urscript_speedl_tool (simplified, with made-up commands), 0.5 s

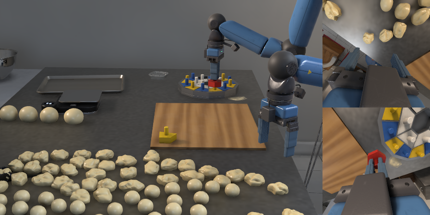R 223 531 1921, 0 100 -1, 37 1 93, 14. L 312 523 1189, 0 100 0, -47 0 88, 94. Base. Camera 644, 0 33 94, 100 0 0

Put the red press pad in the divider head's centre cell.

right: speedl(in_tool([0.097, 0.214, -0.001, 0.00, -0.01, -0.08]), a=5)
right: rq_move(237)
left: speedl(in_tool([0.000, 0.000, 0.000, 0.00, 0.00, 0.00]), a=5)
left: rq_move(0)
set_base([0.000, 0.000, 0.000])
